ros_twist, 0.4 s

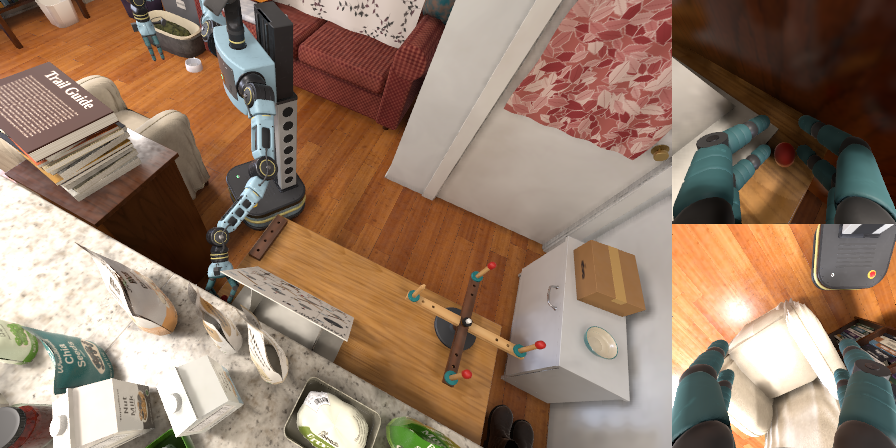R 322 -426 931, 0 0 -100, 0 100 0, 112, tips 19 -66 131, 19 66 131, -19 66 131, -19 -66 131. L 479 783 720, 30 77 -56, 93 -36 0, 29, tips 19 23 131, 19 -22 131, -19 -23 131, -19 22 131. Base. Camera 431 1228 1831, -36 -40 -84, -85 51 12

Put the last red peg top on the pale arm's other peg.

right_twist: {linear: {x: 0.000, y: 0.000, z: 0.000}, angular: {x: 0.00, y: 0.00, z: 0.00}}
right_gripper: {position: 0.112}
right_thumb: {thumb_x: 0.000, thumb_y: 0.000, thumb_z: 0.000}
right_index: {index_x: 0.000, index_y: 0.000, index_z: 0.000}
right_middle: {middle_x: 0.000, middle_y: 0.000, middle_z: 0.000}
right_ring: {ring_x: 0.000, ring_y: 0.000, ring_z: 0.000}
left_twist: {linear: {x: 0.000, y: 0.000, z: 0.000}, angular: {x: 0.00, y: 0.00, z: 0.00}}
left_gripper: {position: 0.013}
left_thumb: {thumb_x: 0.000, thumb_y: -0.012, thumb_z: -0.003}
left_index: {index_x: 0.000, index_y: 0.022, index_z: -0.008}
left_middle: {middle_x: 0.000, middle_y: 0.023, middle_z: -0.007}
left_ring: {ring_x: 0.000, ring_y: -0.022, ring_z: -0.007}
cmd_vel: {linear: {x: 0.000, y: 0.000}, angular: {z: 0.000}}
